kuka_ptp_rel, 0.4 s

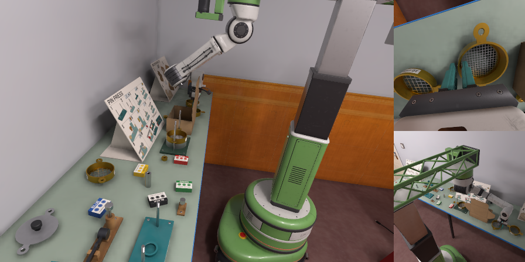R joints -20 50 105 97 -48 -84 -97, 594 -264 26, 0 0 -100, -20 98 0, 16. Torso joints 537. Base. Camera 109 1141 586, 27 -85 -44, -93 -35 10

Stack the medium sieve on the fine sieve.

GRIP(0.3)
